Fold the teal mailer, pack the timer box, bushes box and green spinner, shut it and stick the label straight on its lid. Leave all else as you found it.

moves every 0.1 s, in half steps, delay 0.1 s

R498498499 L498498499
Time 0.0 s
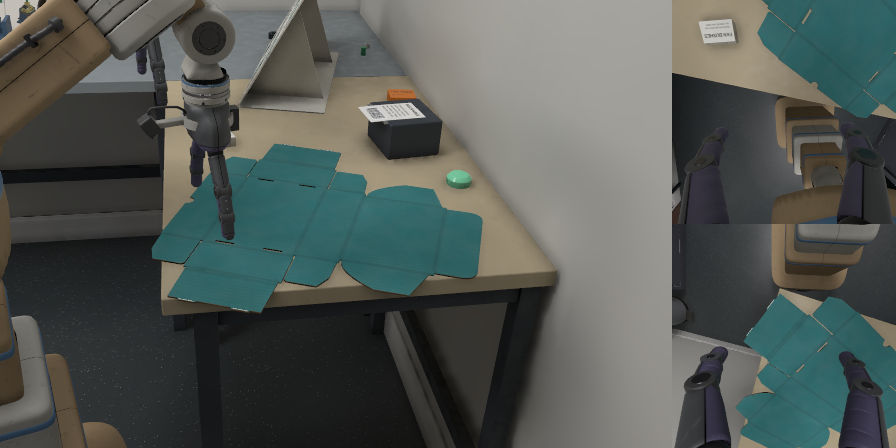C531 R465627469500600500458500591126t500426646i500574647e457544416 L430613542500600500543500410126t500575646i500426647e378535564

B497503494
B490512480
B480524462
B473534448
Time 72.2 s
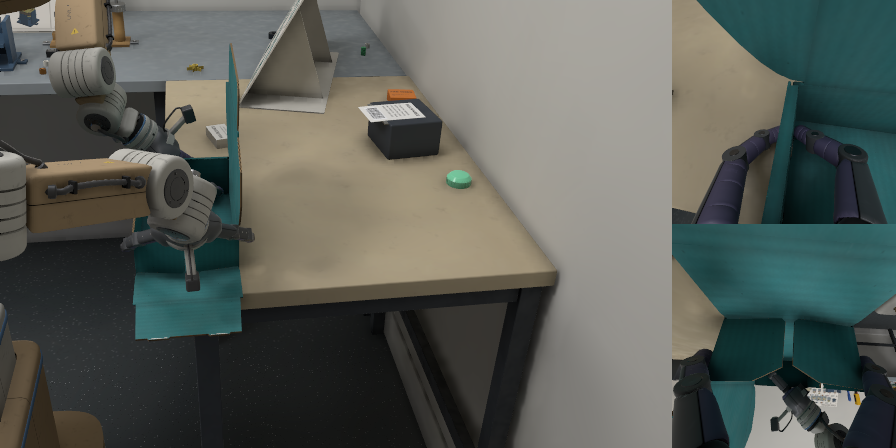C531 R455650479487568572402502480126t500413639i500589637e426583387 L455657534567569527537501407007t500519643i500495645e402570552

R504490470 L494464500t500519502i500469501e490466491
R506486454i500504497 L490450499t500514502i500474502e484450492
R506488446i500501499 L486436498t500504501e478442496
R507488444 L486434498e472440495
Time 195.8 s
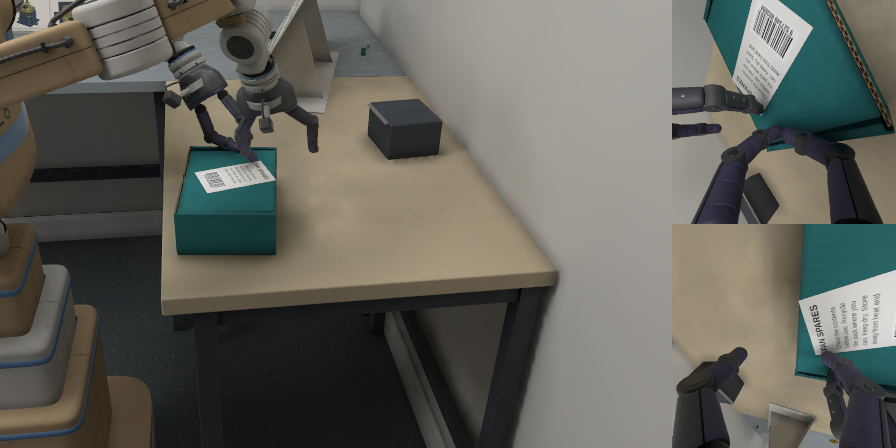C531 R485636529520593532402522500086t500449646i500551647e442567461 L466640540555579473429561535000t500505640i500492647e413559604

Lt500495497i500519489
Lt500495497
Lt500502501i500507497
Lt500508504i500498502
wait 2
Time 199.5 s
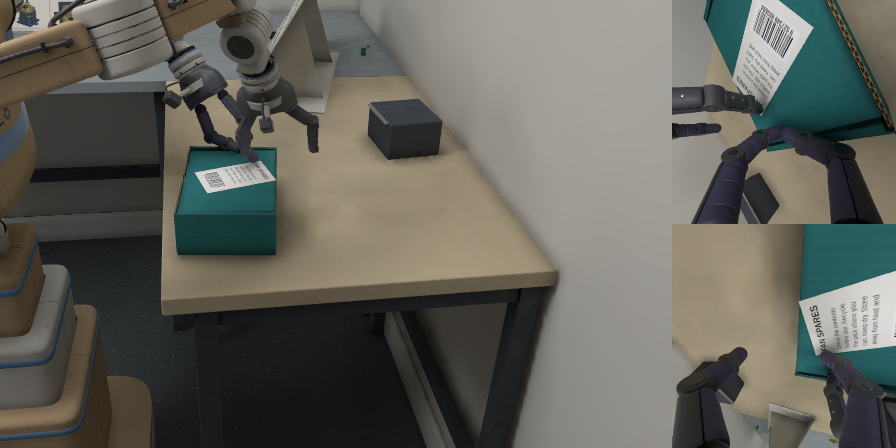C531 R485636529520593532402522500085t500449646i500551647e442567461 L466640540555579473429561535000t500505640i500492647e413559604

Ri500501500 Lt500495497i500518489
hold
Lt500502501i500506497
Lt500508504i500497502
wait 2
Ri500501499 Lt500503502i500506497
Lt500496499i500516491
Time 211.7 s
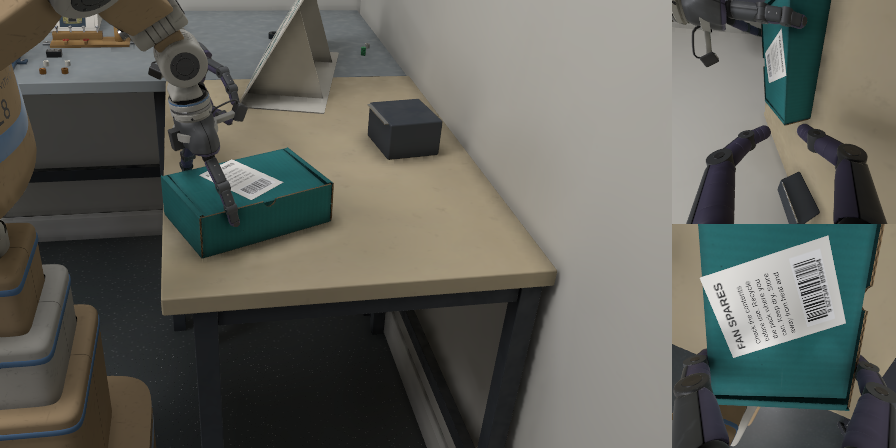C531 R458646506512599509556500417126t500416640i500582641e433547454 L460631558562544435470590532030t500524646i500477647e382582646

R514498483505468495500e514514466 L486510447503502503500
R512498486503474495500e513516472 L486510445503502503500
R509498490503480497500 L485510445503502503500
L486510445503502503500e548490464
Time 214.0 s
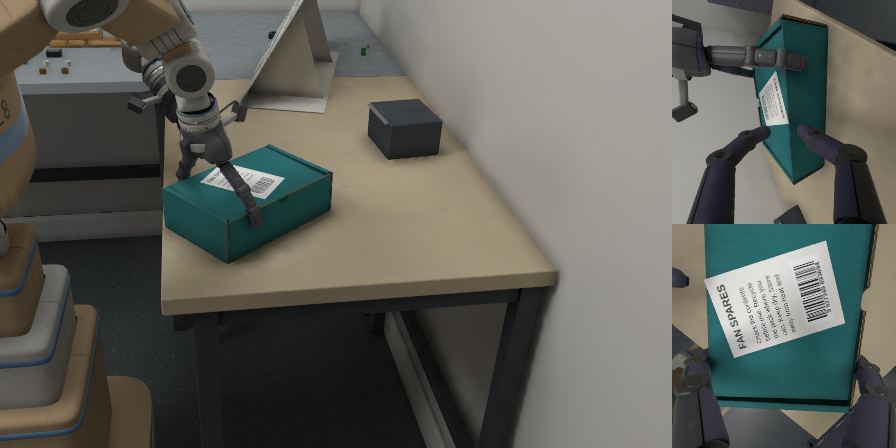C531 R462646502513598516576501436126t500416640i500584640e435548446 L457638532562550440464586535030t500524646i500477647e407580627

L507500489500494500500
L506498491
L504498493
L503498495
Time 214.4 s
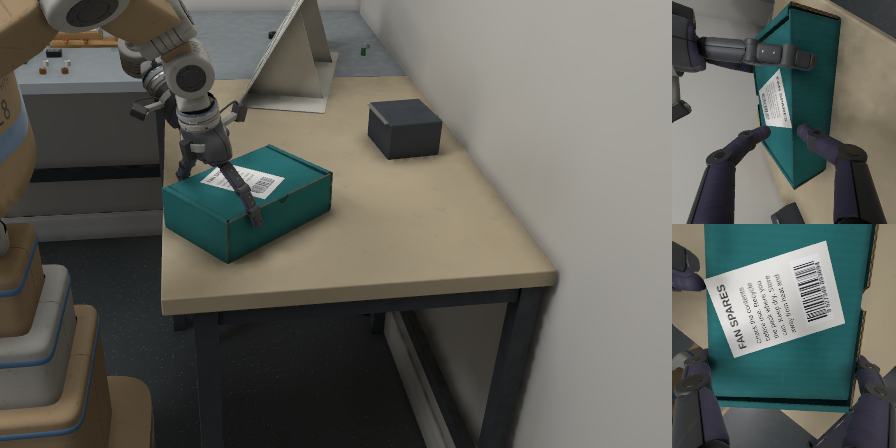C531 R462646502513598516576501436126t500416640i500584640e435548446 L459639530565550443462586533030t500524646i500477647e410580623

hold
L500496498
hold
hold
L499498498
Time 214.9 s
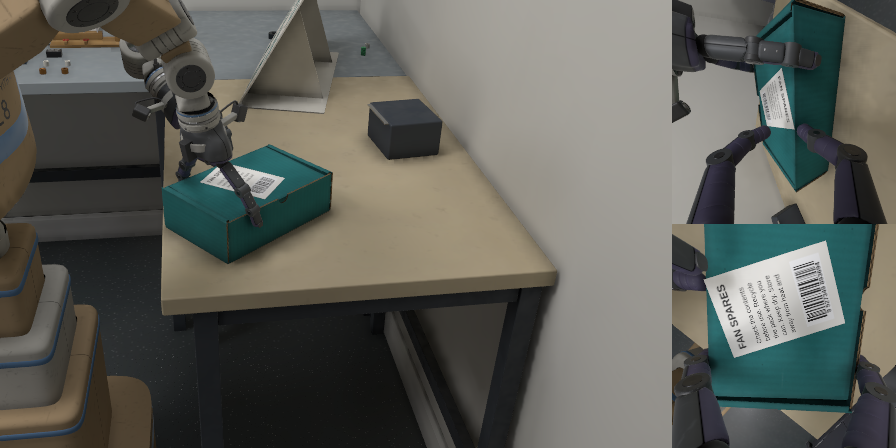C531 R462646502513598516576501436126t500416640i500584640e435548446 L460639529565550443462586533030t500524646i500477647e410580622

L501498496
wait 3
L499496498
L501496496
L501494496
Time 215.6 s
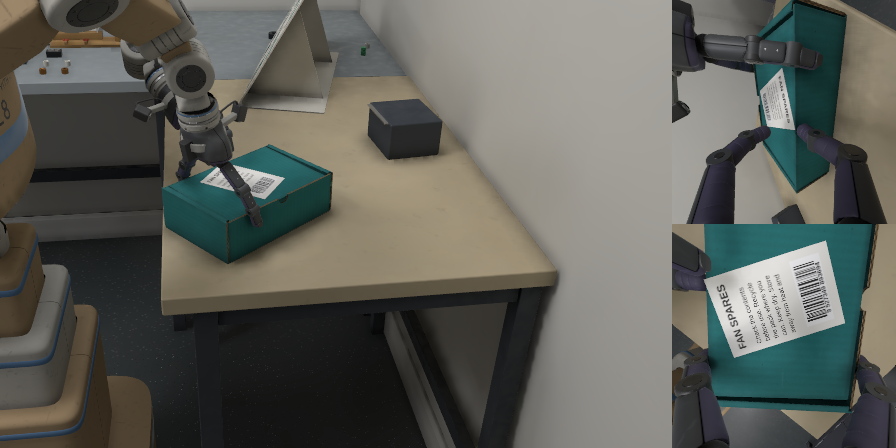C531 R462646502513598516576501436126t500416640i500584640e435548446 L460639529565550443462586533030t500524646i500477647e411580622

L499492496
L499492496
L499492498t500498499
L500492498
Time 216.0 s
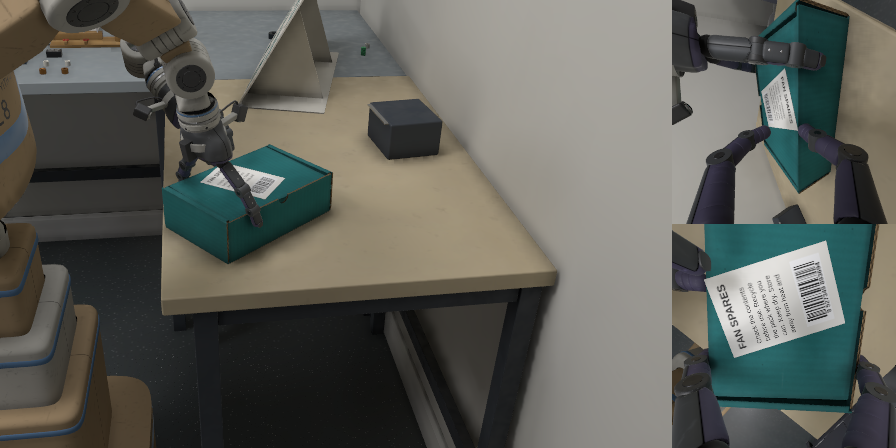C531 R463646502513598516576501436126t500417640i500584640e435548446 L460638529565550443462586533032t500525647i500477647e411579621

L500492498
Rt500507503i500487505 L500492498
L499490498t500497499
L499490498
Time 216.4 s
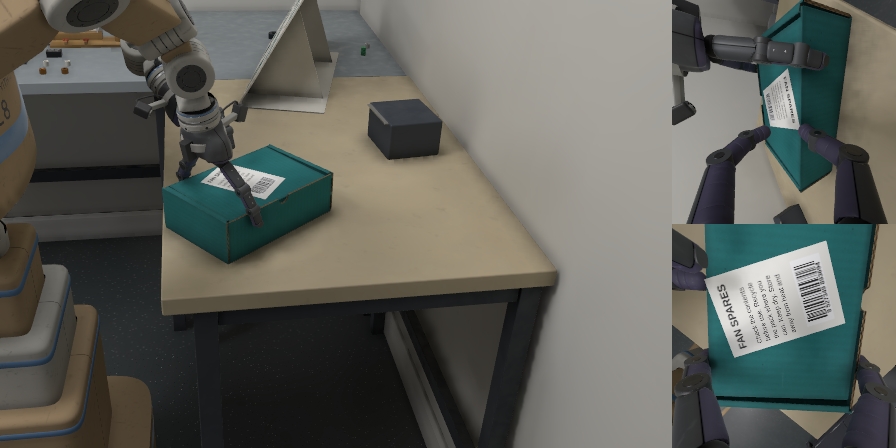C531 R463646502513598516576501435126t500417640i500584640e435548446 L461637529565550443462586533032t500525646i500477647e411578621

L499492498
Lt500498500
hold
hold
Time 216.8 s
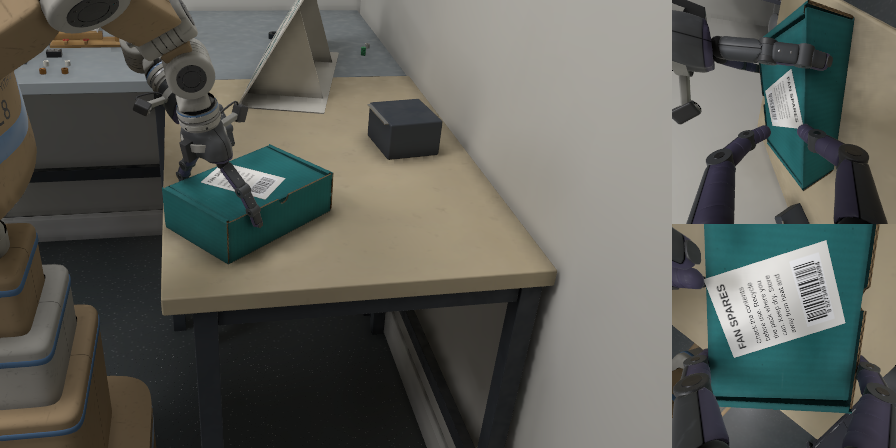C531 R463646502513598516576501435126t500417640i500583640e435548446 L461636529565550443462586533030t500524646i500477647e411577621

L500496498
L500494498t500498500
L500492498
Le501492496
L499494498
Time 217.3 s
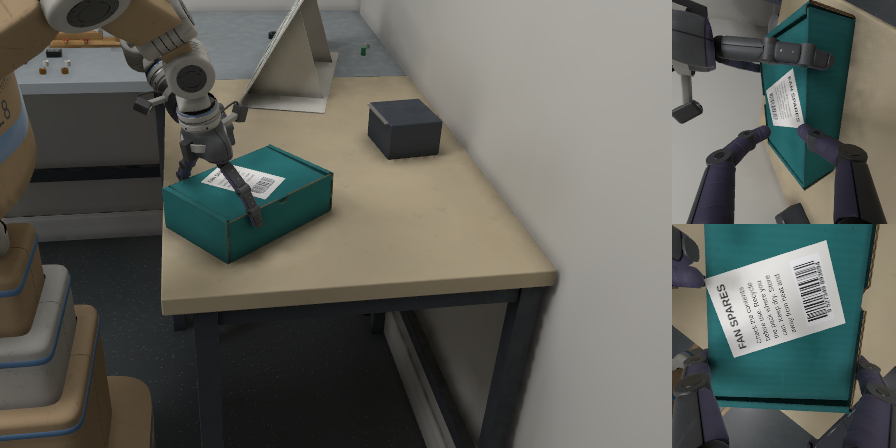C531 R463646502513598516576501435126t500417640i500583640e435548446 L461635529565551443462586533031t500524646i500477647e411577621

L499492498
hold
L499492498
L499492498t500497499
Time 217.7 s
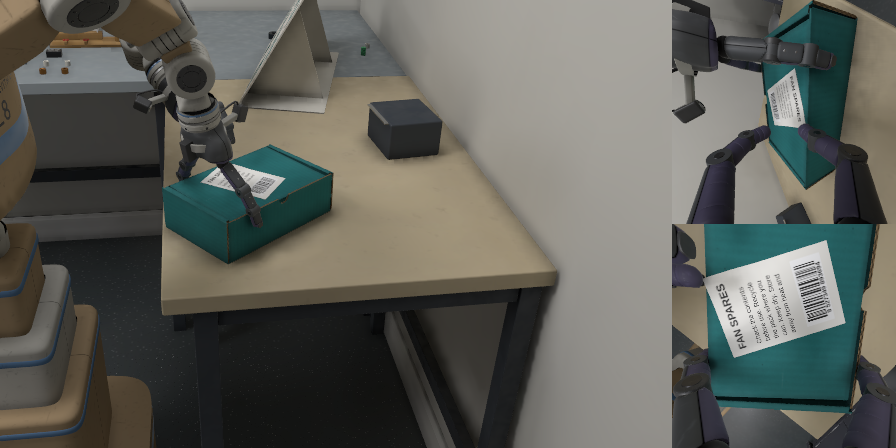C531 R463646502513598516576501435126t500417640i500583640e435548446 L461635528565550444462586533031t500525647i500477647e411575621

L499492498
hold
Lt500496499
L498496500t500495498
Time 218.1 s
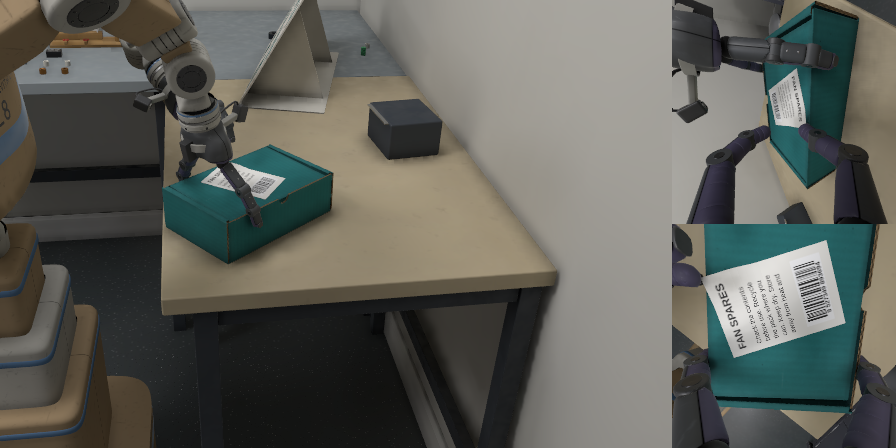C531 R463646502513598516576501435126t500417640i500583640e435548446 L461634528565550444462586533032t500525647i500477647e410575620

hold
hold
Lt500496499
L499494498t500496499
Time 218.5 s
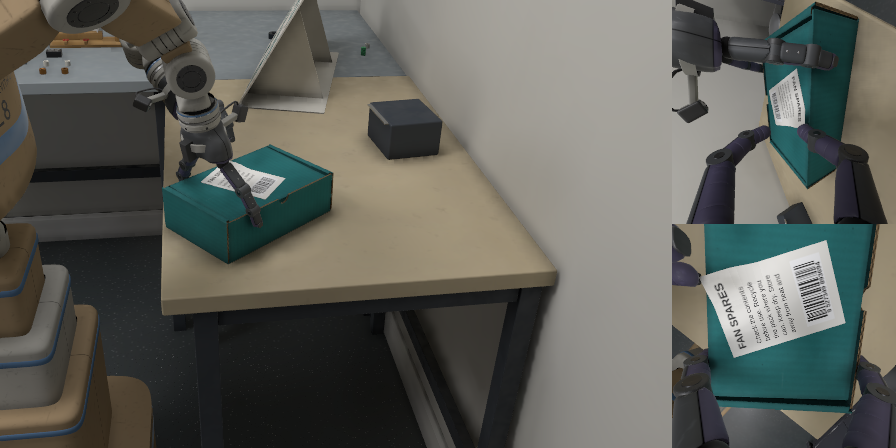C531 R463646502513598516576501435126t500417640i500583640e435548446 L461634528565550443462586533030t500524646i500477647e410575621

hold
L499494498
L499494498
hold
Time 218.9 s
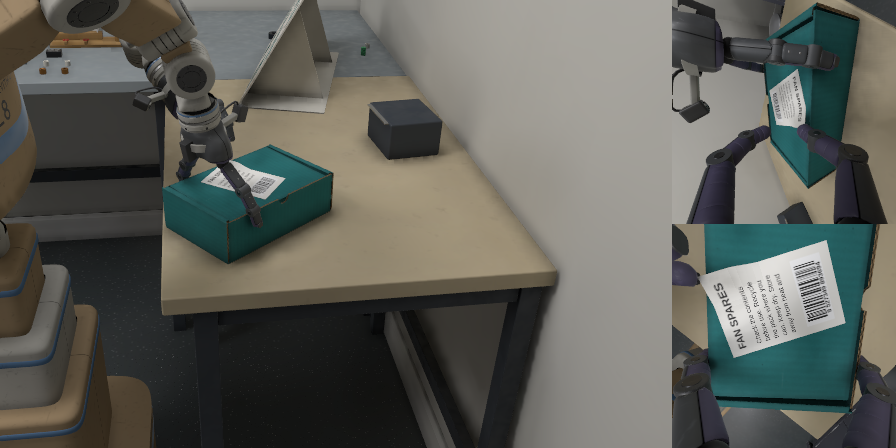C531 R463646502513598516576501435126t500417640i500583640e435548446 L461633528565550443462586533030t500524646i500477647e410574620

L500494498
L500494498
hold
L499494498
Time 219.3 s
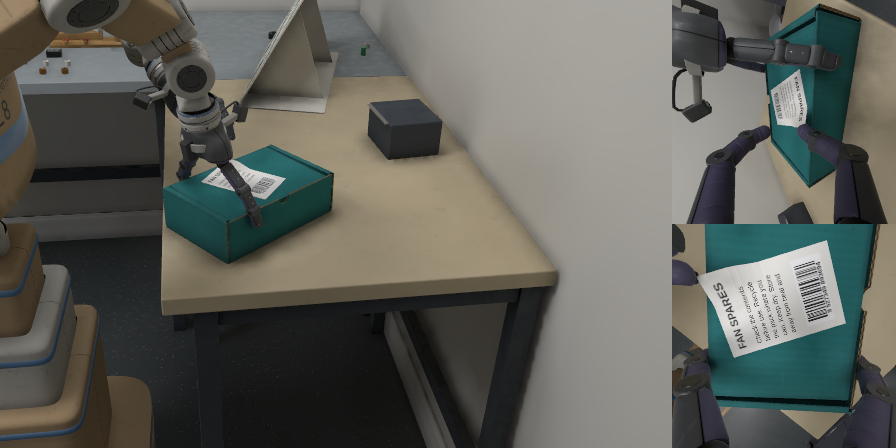C531 R463646502513598516576501435126t500417640i500583640e435548446 L461633528565550443462586533030t500524646i500477647e410574620

hold
L499494498t500496500
hold
hold
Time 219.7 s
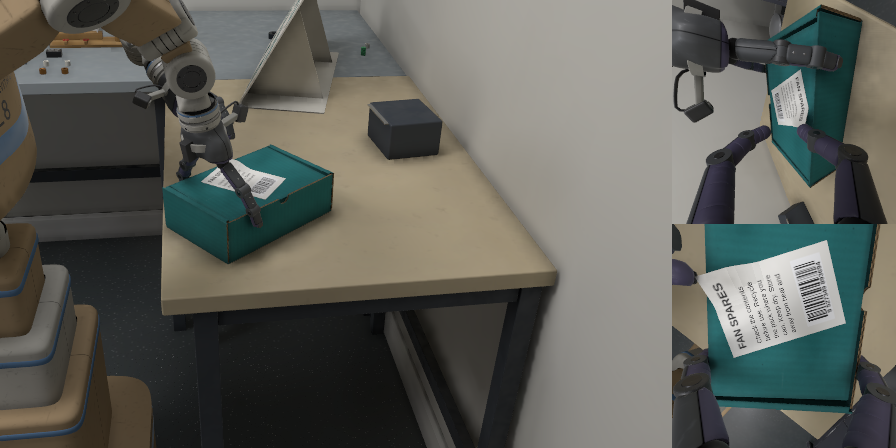C531 R463646502513598516576501435126t500417640i500583640e435548446 L461632528565550443462586533030t500523646i500477647e410573620

hold
L499496496505500497500
L498494493512500495500
L498494491514500493500t500497499
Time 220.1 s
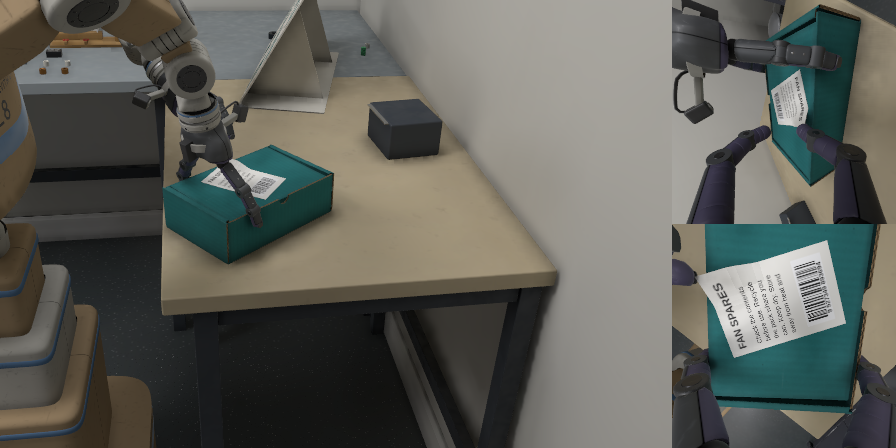C531 R463646502513598516576501435126t500417640i500583640e435548446 L461632528566551445463586535030t500523646i500477647e411573620

L498494491514500495500
L498494493514500495500
L496494493514500495500
Rt500505503i500487506 L496494493514500493500t500497499
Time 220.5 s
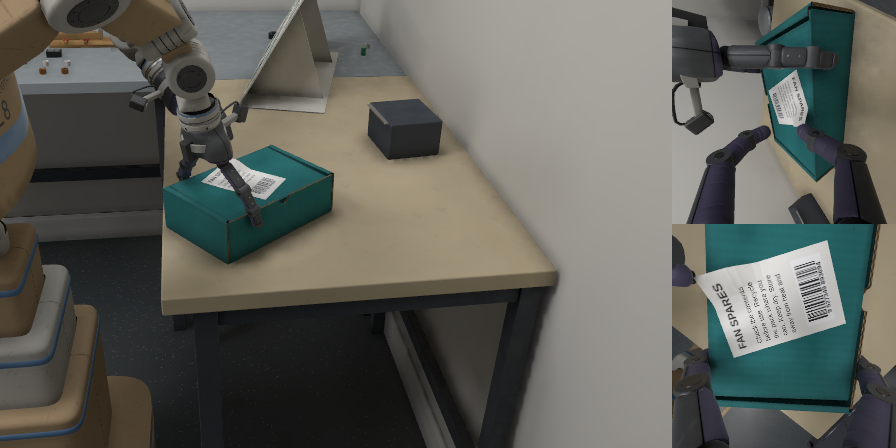C531 R463646502513598516576501435126t500417640i500583640e435548446 L461632527567554449465584542030t500523646i500477647e412567614

L496494493514498493500
L496494493514498495500
L496496491514500495500t500498499
L496496493514500495500
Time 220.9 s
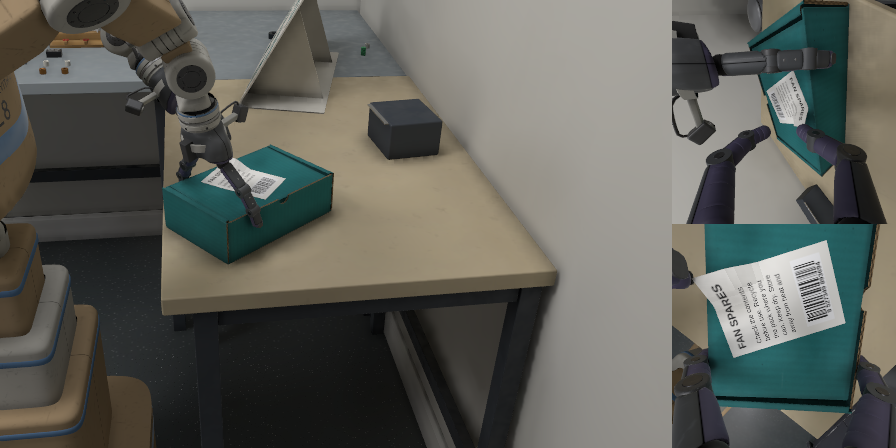C531 R463646502513598516576501435126t500416640i500583640e435548446 L460631526570556455468580550029t500523646i500477647e414561606

L498496493514500495500t500498499
L497496495
Lt500498499
hold
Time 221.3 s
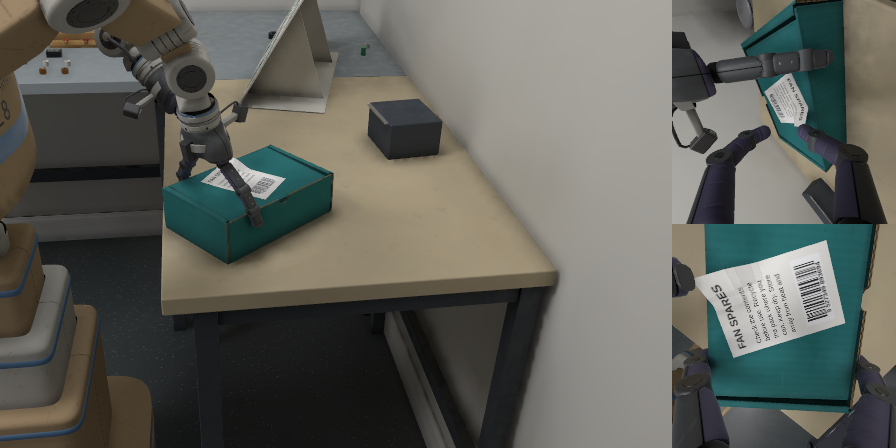C531 R463646502513598516576501435126t500416640i500583640e435548446 L460631525571557459471577557030t500523646i500477647e414557599

hold
L496498499
L494498501
L494496501
L494496501t500499500
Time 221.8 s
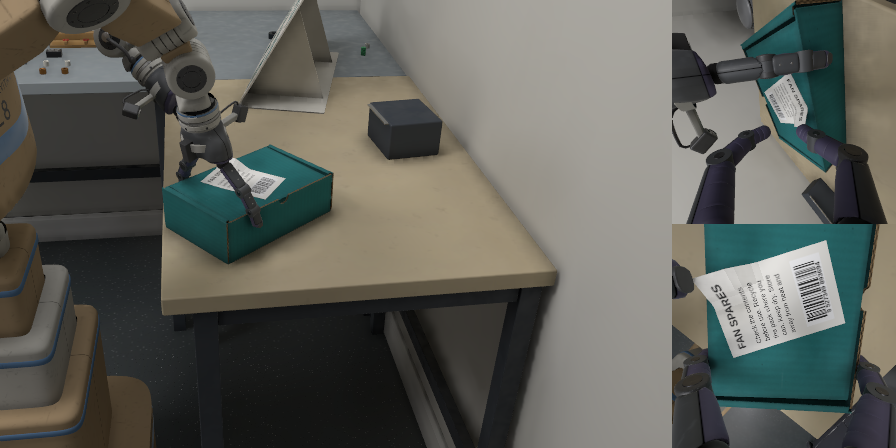C531 R463646502513598516576501435126t500416640i500583640e435548446 L459631525571557459471577557029t500522645i500477647e414557599

L494498501t500501501
Lt500502501
hold
hold
L497500503495500505500
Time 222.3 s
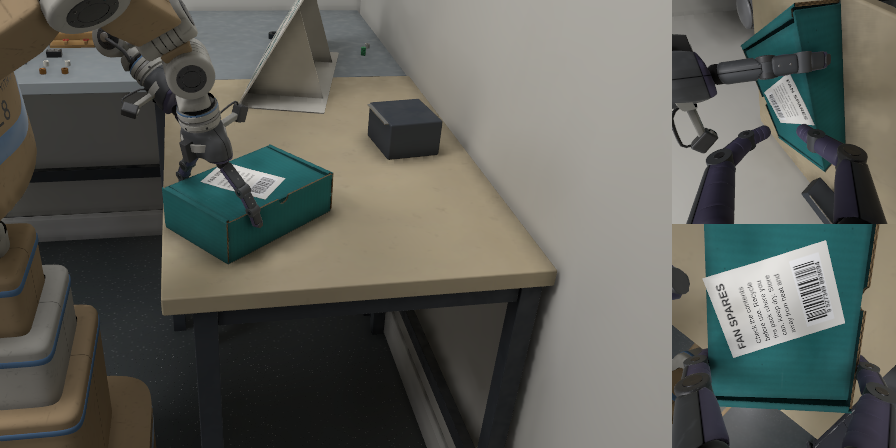C531 R463646502513598516576501435126t500416640i500583640e435548446 L459631525571557459471577557030t500523646i500477647e414557599

L498502510489498512500
L500506516483498519500e490526559
L500508518478498523500e485534569
L500510516478498522500e486540565
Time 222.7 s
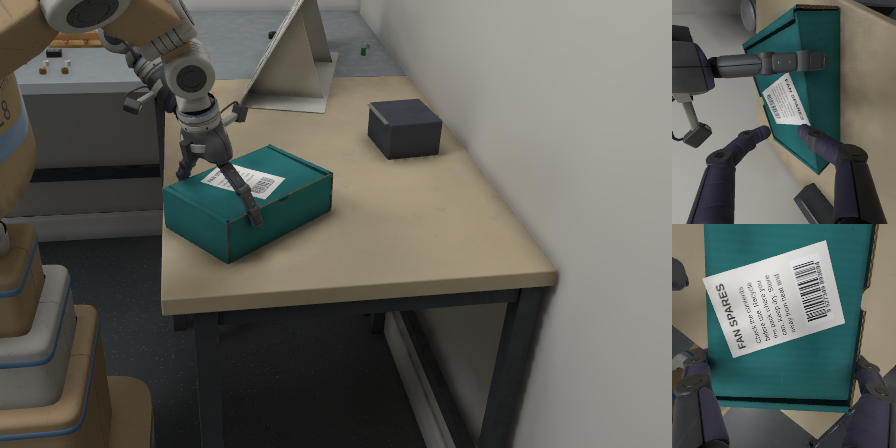C531 R463646502513598516576501435126t500416640i500583641e435548446 L459632526568559457466578553030t500523646i500477647e413560606

L501512515481498518500e490540551
L500516508489500510500e494530534
L499518504
L500516500
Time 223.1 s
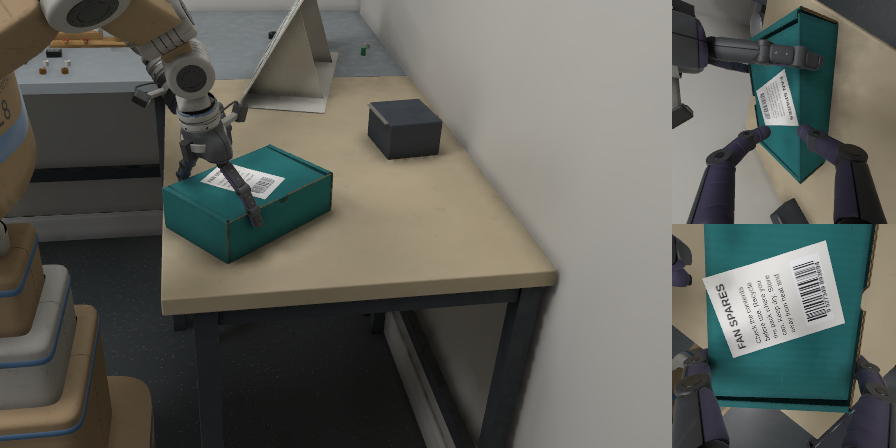C531 R463646502513598516576501435126t500416640i500583641e435548446 L459635530560562449454579541030t500523646i500477647e411567616

L500512498500500500500
L503506497
L504502493
L506500491
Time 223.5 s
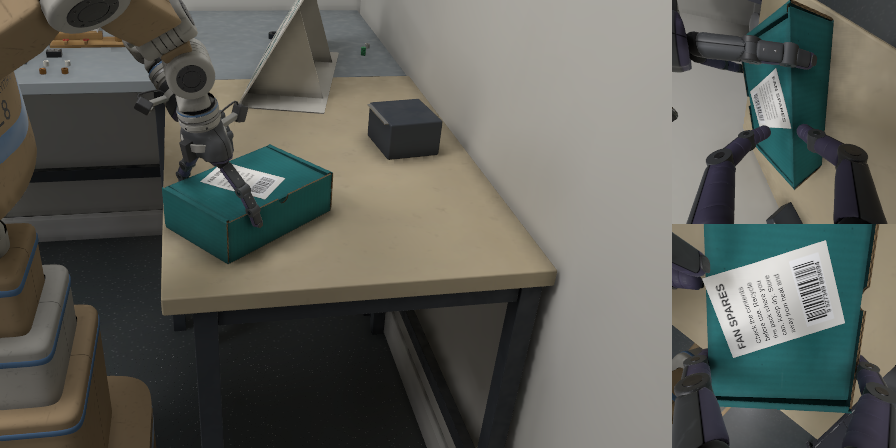C531 R463646502513598516576501435126t500416640i500583641e435548446 L460639530560562449454579541030t500523646i500477647e412570616

L504498493
L501496496
hold
hold
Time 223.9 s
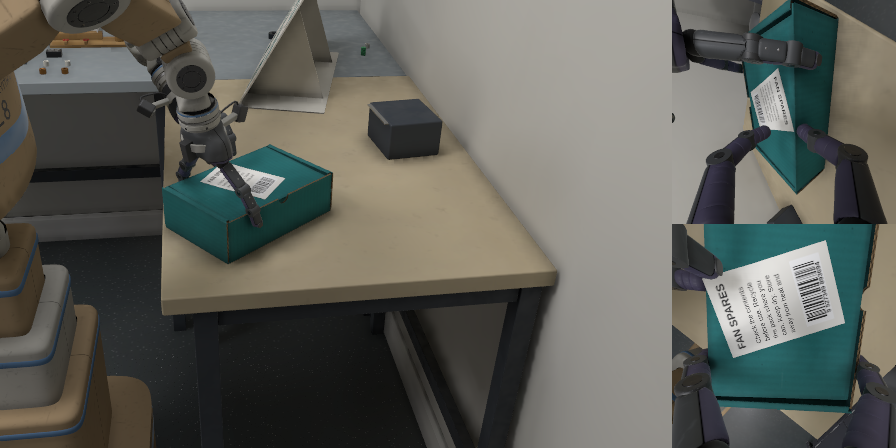C531 R463646502513598516576501435126t500416640i500583641e435548446 L461639528560562449454579541030t500524646i500477647e413570615

hold
L498494500
L498492500
L499492498
L500492498
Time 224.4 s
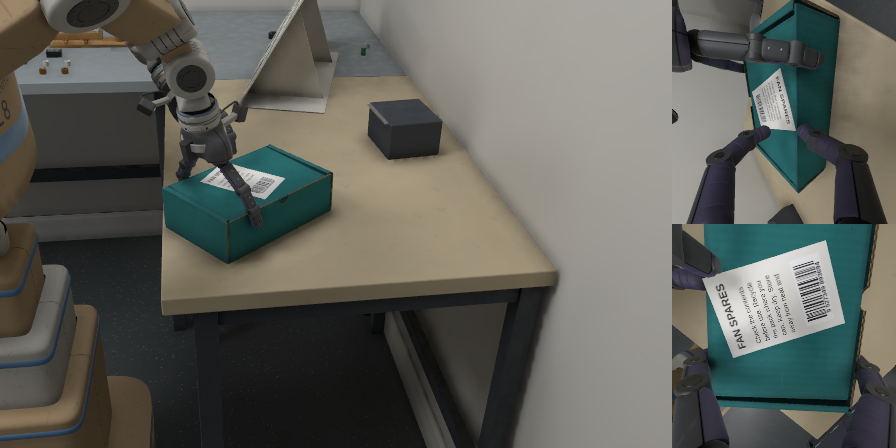C531 R463646502513598516576501435126t500416640i500583641e435548446 L461638528560562449454579541031t500524646i500477647e413569615

L500490498
L498488500
L499490498t500498500
L500490498
